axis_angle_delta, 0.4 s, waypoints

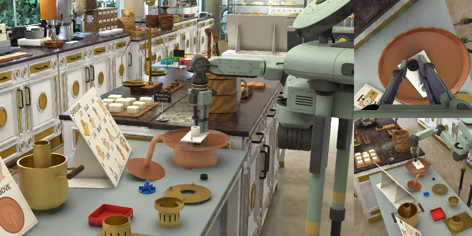R 655 -113 121, 0 0 -100, -96 29 0, 25. Base. Camera -338 1616 668, 52 -82 -25, -84 -54 0

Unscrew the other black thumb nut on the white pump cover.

position: 0.0 0.1 0.0; rotation: 0.00 -0.01 1.00 50.6; gripper: 0.0
base: 0.0 0.0 0.0
